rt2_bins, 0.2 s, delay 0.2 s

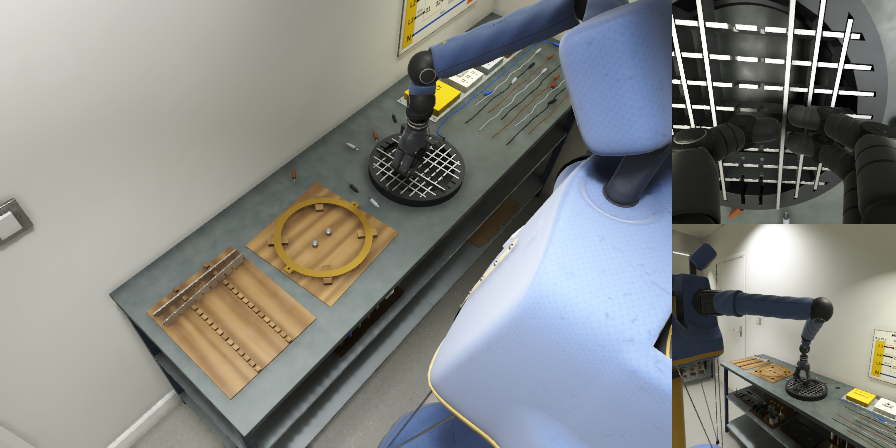R 612 -471 42, 0 1 -100, 4 100 1, 5, tips 0 -15 159, 15 13 160, -15 13 160. Camera 45 555 1233, 40 -47 -79, -76 -65 0

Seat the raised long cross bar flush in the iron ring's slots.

0 128 128 128 128 128 128 255 128 129 126 128 128 127 128 127 127
